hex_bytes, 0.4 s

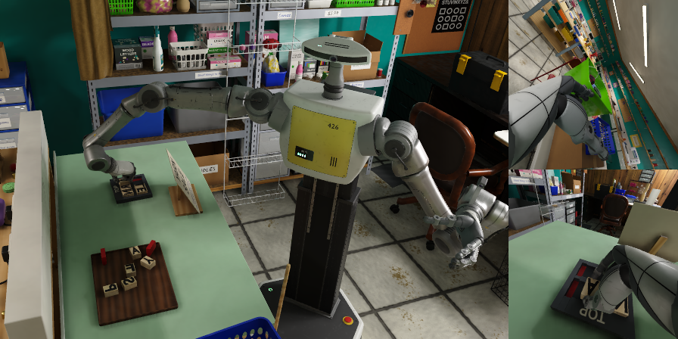R -479 1149 1702, -16 91 39, 92 0 39, 23, tips 14 22 134, 16 75 136, 7 49 68, -11 47 60. L 494 731 897, -92 -12 -37, -33 -24 91, 104, tips 9 10 133, 25 -112 135, 6 -113 135, -11 -113 131. Base. Camera 1199, 3 53 85, 100 -6 0

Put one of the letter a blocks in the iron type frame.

7928077EF800800800EC9800800800800800800800800800800800800800800800800800800000800800800800800800800800800800800800800800800
